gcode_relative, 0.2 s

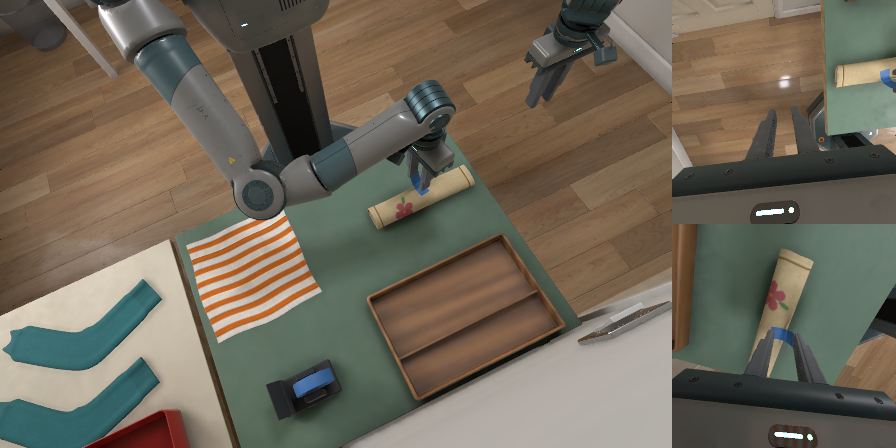R 464 162 848, 0 0 -100, -98 -19 0, 33. L 460 442 958, 0 0 -100, 0 -100 0, 26. Base. Camera 841 -117 1702, -39 6 -92, 41 91 -11

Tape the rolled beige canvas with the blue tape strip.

T1 G91 G1 X-3.4 Y-0.6 Z-4.2 A-0.1 B0.4 C0.0 S37.9
